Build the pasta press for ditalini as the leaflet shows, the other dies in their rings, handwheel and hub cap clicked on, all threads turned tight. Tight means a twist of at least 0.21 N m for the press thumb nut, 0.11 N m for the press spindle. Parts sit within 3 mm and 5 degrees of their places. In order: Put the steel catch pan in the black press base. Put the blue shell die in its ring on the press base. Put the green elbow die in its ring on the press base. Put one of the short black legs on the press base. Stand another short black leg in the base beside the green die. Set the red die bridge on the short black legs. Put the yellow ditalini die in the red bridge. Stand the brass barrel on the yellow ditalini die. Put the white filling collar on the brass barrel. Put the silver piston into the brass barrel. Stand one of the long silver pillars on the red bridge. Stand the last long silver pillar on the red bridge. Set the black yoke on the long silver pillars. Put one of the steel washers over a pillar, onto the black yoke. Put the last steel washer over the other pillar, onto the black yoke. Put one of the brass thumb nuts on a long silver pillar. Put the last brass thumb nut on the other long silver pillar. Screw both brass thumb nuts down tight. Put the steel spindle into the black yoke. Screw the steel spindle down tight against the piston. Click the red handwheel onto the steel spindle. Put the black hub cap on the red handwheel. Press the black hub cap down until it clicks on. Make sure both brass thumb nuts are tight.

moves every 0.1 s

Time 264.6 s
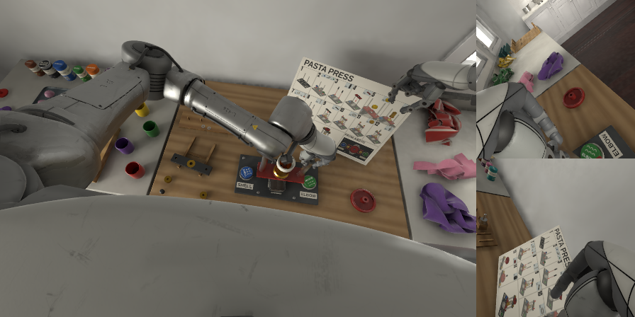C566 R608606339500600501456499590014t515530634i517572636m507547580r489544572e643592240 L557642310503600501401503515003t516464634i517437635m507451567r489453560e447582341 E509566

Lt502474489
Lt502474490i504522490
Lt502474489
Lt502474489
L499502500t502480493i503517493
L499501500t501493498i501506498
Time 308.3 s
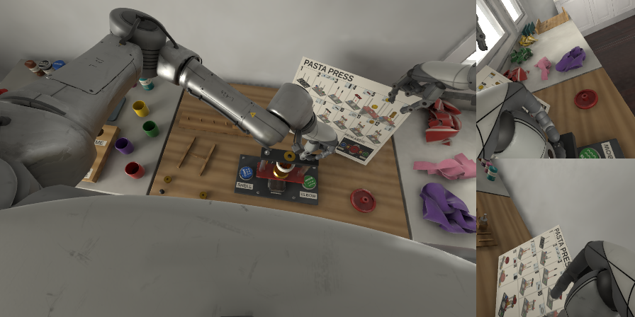C566 R608606338500600501456499590014t515530634i517572636m507547580r489544572e642593240 L556635311502599485401500489001t518461623i519437624m507452568r489453561e447569346 E509566

L499500499t500502500i500499500
Lt500502500i500498500
Lt499504500i499497500m500501503r500501502
Lt499505500i499495500m500501506r500502505
Lm499500507r500503507
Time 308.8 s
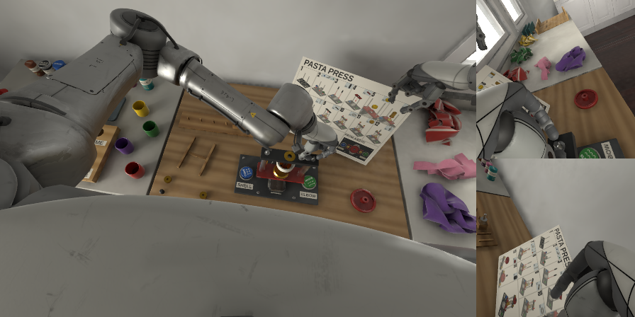C566 R608606338500600501456499590014t515530634i517572636m507547580r489544572e642593240 L556635311502599485401500489007t517466623i518433624m507453571r489455563e447569346 E509566

Lt500502499m499500507r500502507
Lm500500506r500501505
Lm500500502r500500503
Lm500500502
Lm500500502r500500501
hold
L498498499t500502500i500499499
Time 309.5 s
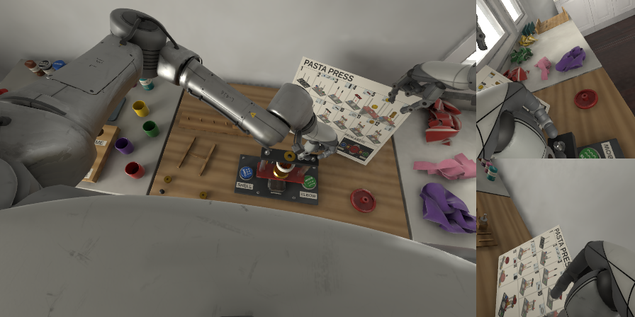C566 R608606338500600501456499590014t515530634i517572636m507547580r489544572e642593240 L556635311502599485401500489010t517468622i518430624m507453579r489457571e447569346 E509566

L498492499t500503500i500498499
L499486499
L499484499i500499500
L499485498
L499490499
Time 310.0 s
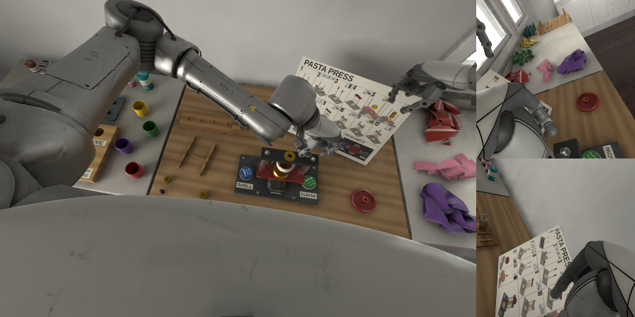C566 R608606338500600501456499590014t515530634i517572636m507547580r489544572e642593240 L556629311502599485401500489013t516470622i518428623m507453580r489457571e447565347 E509566

hold
hold
hold
Lt500501501i500498502m500500501
Lt498507507i499489509m499499513
Lt495521512i501476512m498489534
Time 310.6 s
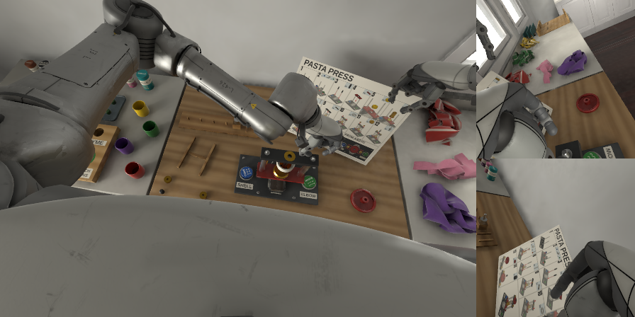C566 R608606338500600501456499590014t515530634i517572636m507547580r489544572e642593240 L556629312502599485401500489021t515475627i517420630m506453588r489457571e447564347 E509566

Lt494533510i504467509m499459550
Lt495530504i508473503m500437540
Li507488499m502452518
Lt499509498i504495498m502471502
Lm501490500
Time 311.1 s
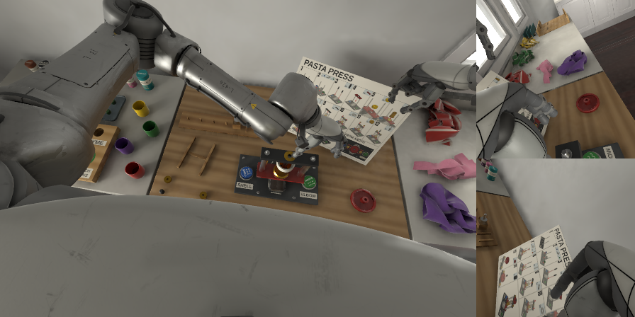C566 R608606338500600501456499590014t515530634i517572636m507547580r489544572e642593240 L556629311502599485401500489103t509509633i525389635m507390635r489457571e447564347 E509566

hold
Li500499500m500499500
L495499501t501494501i500507501m500505500
L488498504t501490501i500511501m500509500e490492502
L476498510500501500500t502488501i500513501m500511500
L463498518t502489500i500511500m500511500
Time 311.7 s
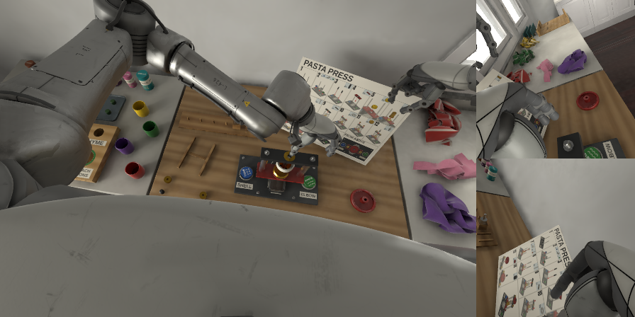C566 R608606338500600501456499590014t515530634i517572636m507547580r489544572e642593240 L551629314502599485401500490087t510501634i525399635m507396635r489457571e442562348 E509566

L454498523499501500500t502490500i500510500m500510500
L450498525t502490500i500510500m500511500
L448498526499501500500t502490500i500511500m500511500
L449498525t502490500i500511500m500511500e455470493
L449501522t502490500i500510500m500511500e460469491
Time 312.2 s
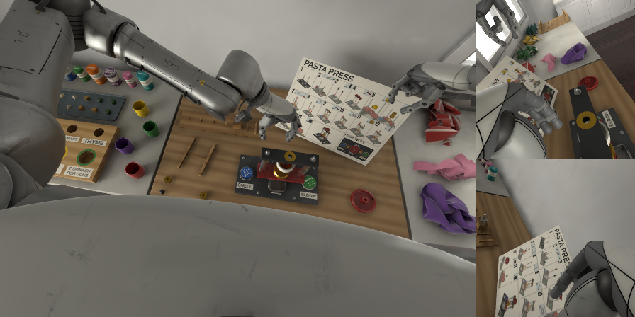C566 R608606338500600501456499590014t515530634i517572636m507547580r489544572e642593239 L526628327502599484400501491054t513485634i525416636m507413635r489457571e416551345 E509566

L448504518t501491500i500505500m500505500e461474488
L447509513500499501500t500498500i500503500m500505500
L446514509501498501500t500498500m500504500
L446518504501498500500i500503500m500502500
L447521499501498500500t500492499i500505499m500504499r500500498
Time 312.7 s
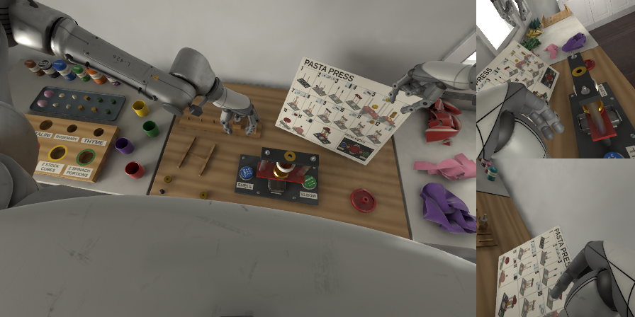C566 R608606338500600501456499590014t515530634i517572636m507547580r489544572e642593240 L498634334503599485401501489039t514478634i525422636m507422635r489457571e393544336 E509566

L449524495t500498500i501500500m500501500r500500501
L451527492501499501500i500498500r500500501
L452528491r500500501
L452529489m500499500
L452530489500499501500t500501500
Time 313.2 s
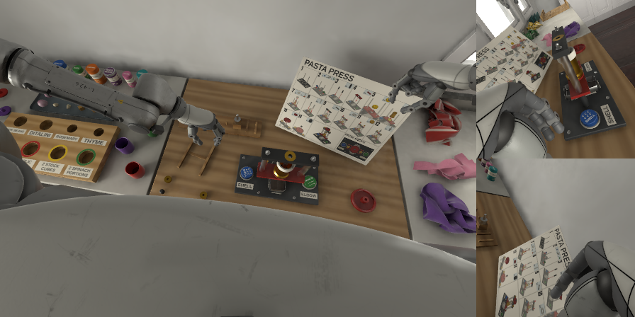C566 R608606338500600501456499590014t515530634i517572636m507547580r489544572e643593240 L471648331503599486401501487037t514476634i525422635m507423635r489457572e375547322 E509566

L452530489
L452529488501498500500
L454529486502497500500
L456530482503495501500
L458530478505493502500
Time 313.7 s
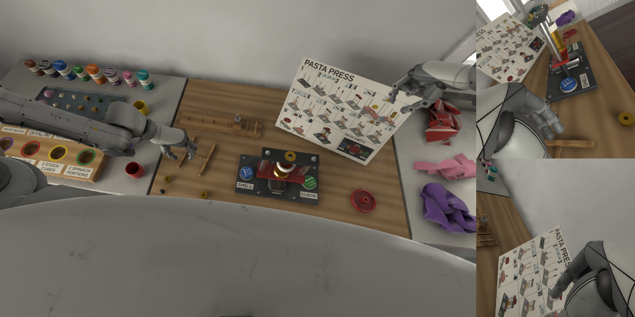C566 R608606339500600501456499590014t515530634i517572636m507547580r489544572e643593240 L447664325503599489402501482038t514476634i525422635m507422635r489457571e363553306 E509566

L461529476506491502500
L466526477506490502500
L472522479506490501500
L478517483505492501500
L485512488503494501500
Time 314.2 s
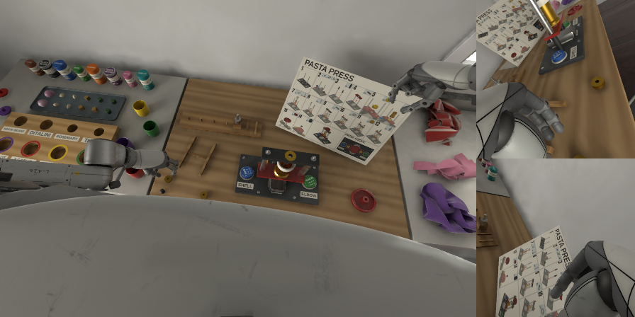C566 R609606339500600501455499590014t515530634i517572636m507547580r489544572e643593241 L430677314501600498406500467038t514476634i525422635m507422635r489457571e351567276 E509566

L494506495502497501500
L499502498
hold
hold
hold
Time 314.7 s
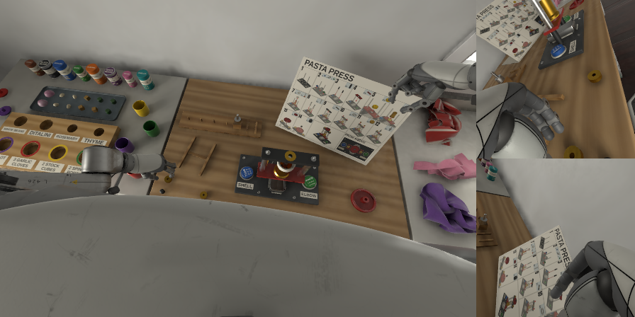C566 R609606339500600501456499590014t515530634i517572636m507547580r489544572e643593240 L428679313500600500407500464038t514476634i525422635m507422635r489457571e351569271 E509566

hold
L501499499
hold
hold
hold
L501505499
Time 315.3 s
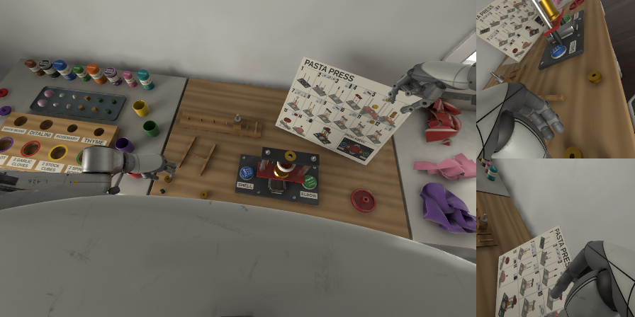C566 R609606339500600501456499590014t515530634i517572636m507547580r489544572e643593240 L428679313500600500407500464038t514476634i525422635m507422635r489457571e351569271 E509566

L501511500
L500517500
L500520500
L500518499
L500513499500499500500t500498500i500501500m500502500
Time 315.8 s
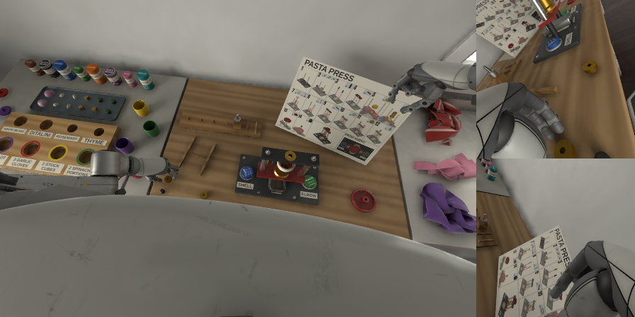C566 R609606339500600501456499590014t515530634i517572636m507547580r489544572e643593240 L428688313500600500407500464038t514476634i525422635m507422635r489457571e353576272 E509566

L501508499t501495500i500505500m500505500
L500504499
Lt501496500i500505500m500505500
L500500499t501496500i500505500m500505500
Li500505500m500505500
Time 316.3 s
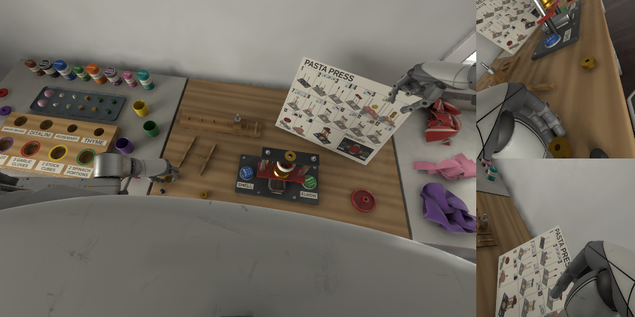C566 R609606339500600501456499590014t515530634i517572636m507547580r489544572e643593240 L428690313500600500407500464026t515471634i525429635m507429635r489457571e354579271 E509566

Lt501496500i500505500m500505500
Lt500501500i500501500m500501500
Lt501492498i500503499m500503498r500500499
L500499499t502483495i499506498m500507497r500500497
L500493499t502478493i499509497m499510496r500500497
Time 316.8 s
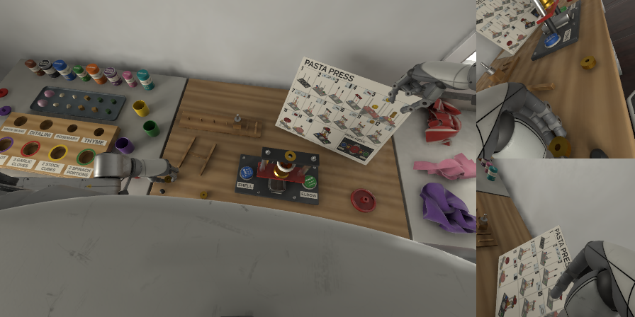C566 R609606339500600501456499590014t515530634i517572636m507547580r489544572e643593240 L428690313500600500407500464021t515468634i526431635m507431635r489457570e354579271 E509566

L500484499t502480494i498510497r500500497
L500477499t502480494i498511497m499510496r500500497
L500474499t502480494m500510496r500500497
L500482499t502480494r500500497
Lt501480494r500499497
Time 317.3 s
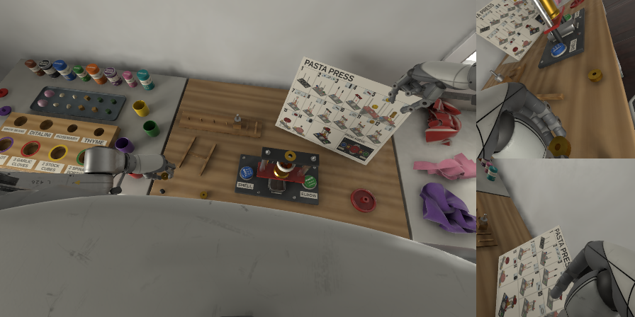C566 R609606339500600501456499590014t515530634i517572636m507547580r489544572e643593240 L428680313500600500407500464020t516468634i525431636m506432635r489457565e351571271 E509566

Lt501480493r500499497
Lt501480493r500499497
Lt501480493
L500499499t501480494i499511496r500499498
Lt501480494 B497497500
Lt501480494r500498499 B489489500
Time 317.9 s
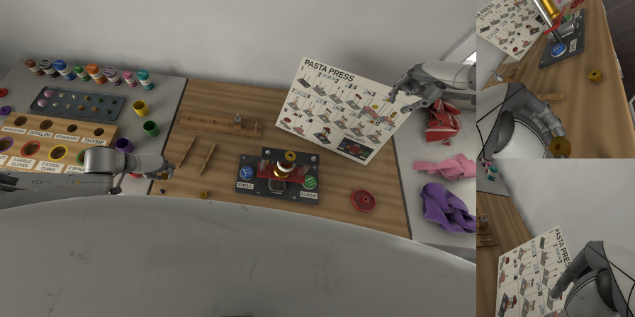C566 R609606339500600501456499590014t515530634i517572636m507547580r489544572e643593240 L428680313500600500407500464020t516468634i526432635m506432635r489455561e351571271 E509566

Lt501480494 B479478500
Lt501480494i498510497 B469468500
Lt501479494 B463462500
Lt501479494 B460460500
Lt501480494 B463462500
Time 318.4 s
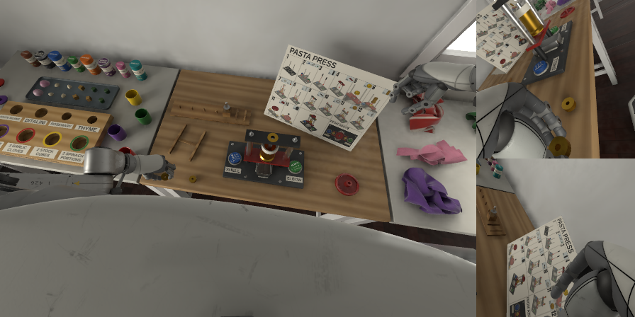C566 R609606338500600501456499590014t515530634i517572636m507547580r489544572e642593240 L428680313500600500407500464020t516468634i526432635m506432635r489453560e350571271 E509566

Lt501480494 B468467500
Lt501480494 B478477500
Lt501480494 B489489500
Lt501480494
Lt501480494
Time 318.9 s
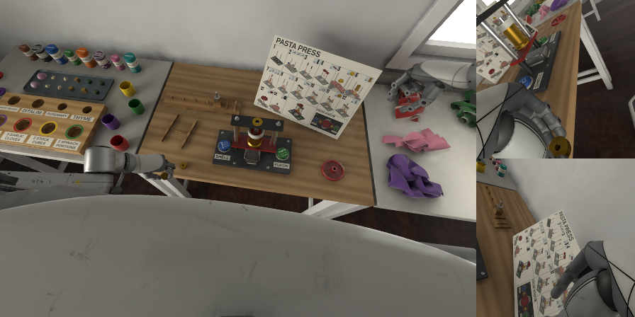C566 R608606340500600501456499590014t515530634i517572636m507547580r489544572e642593242 L427680314500600500407500464020t516468634i526432635m506432635r489453560e350571273 E509566

Lt501480494
Lt501480494
Lt501480494m500509497
Lt501480494
Lt501480493
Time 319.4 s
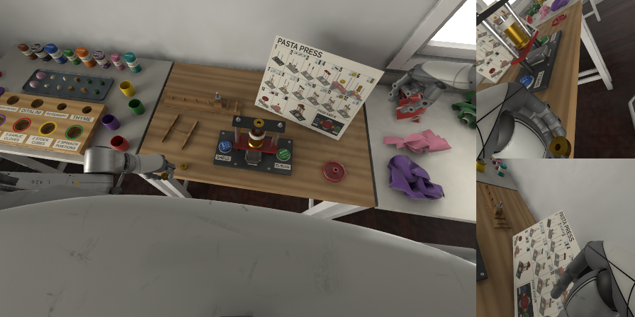C566 R608606339500600501456499590014t515530634i517572636m507547580r489544572e643593241 L428680313500600500407500464020t516468634i526432635m507432635r489453560e351571272 E509566

Lt500480493
Lt500480494
Lt500480494
L504496500t500480494
L509492501500499500500t500480494
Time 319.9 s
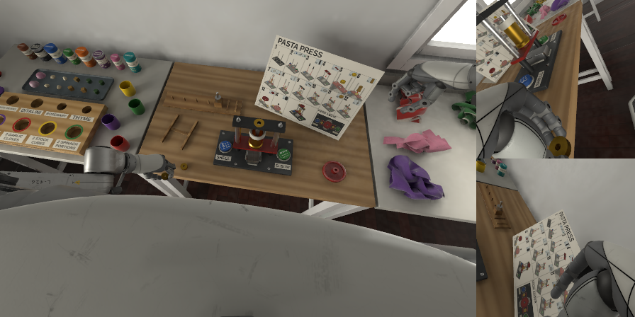C566 R609606339500600501456499590014t515530634i517572636m507547580r489544572e643593240 L429680313500600500407500464020t516468634i526432635m507432635r489453560e351571271 E509566

L518484505500498500500t500480494
L528476510500497500500t500480494
L535471513500497500500t500480494
L538469513500497500500t500480494
L538468515500499500500t500480494
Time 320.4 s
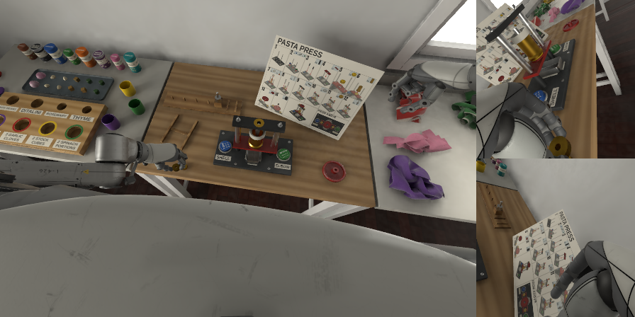C566 R609606339500600501456499590014t515530634i517572636m507547580r489544572e643593240 L444668319500600500409500459020t516468634i526432635m507432635r489453560e353572277 E509566

L538468517500501500500t500480494
L537468519500503500500t500480494
L536468520501505499500t500480494
L535468521500508499500t500480494
L536468521500510500500t500480494
